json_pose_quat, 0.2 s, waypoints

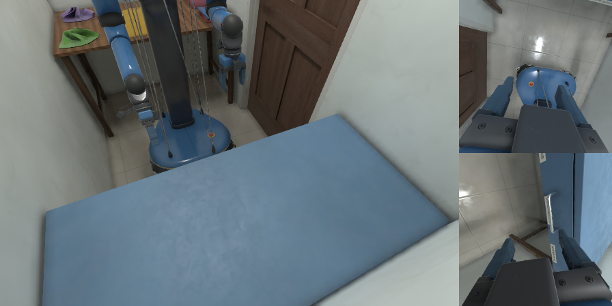R 430 -212 748, 64 0 -76, 76 0 64, 80. L 348 164 862, 10 0 -99, 0 -100 0, 76. Base. Camera 1080 -197 1444, -54 27 -79, 41 91 2
{"right": {"position": [0.430, -0.212, 0.748], "rotation": [0.244, 0.663, 0.665, 0.242], "gripper": 0.080}, "left": {"position": [0.348, 0.164, 0.862], "rotation": [0.001, 0.999, 0.000, 0.052], "gripper": 0.076}, "base": [0.000, 0.000, 0.000]}

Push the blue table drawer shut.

{"right": {"position": [0.427, -0.212, 0.748], "rotation": [0.242, 0.666, 0.664, 0.241]}, "left": {"rotation": [-0.001, 0.999, 0.000, 0.050]}}
